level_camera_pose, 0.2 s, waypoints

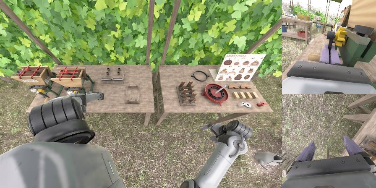R 464 681 74, 0 100 0, -54 0 84, 94. L -613 824 438, -100 -1 -2, -2 -2 100, 9. Base. Head 57 60. Camera 903, 0 87 49, 100 0 0
R616670269500600500446500584094 L347706360400499498498498600009 B500500500 E500500

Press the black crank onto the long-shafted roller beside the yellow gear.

L347706359400500500500500600000 B500500499
